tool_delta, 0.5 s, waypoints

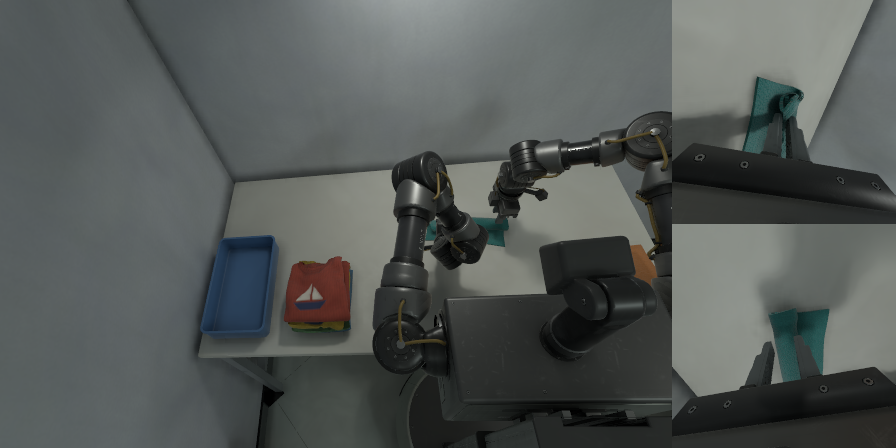R 368 1004 656, 0 100 6, -3 6 -100, 29. L 199 1045 649, 9 63 77, 3 -78 63, 7. Base. Camera 1074, -12 83 55, 99 14 0

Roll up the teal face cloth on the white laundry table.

R498487510474501500503 L500500500500500500501
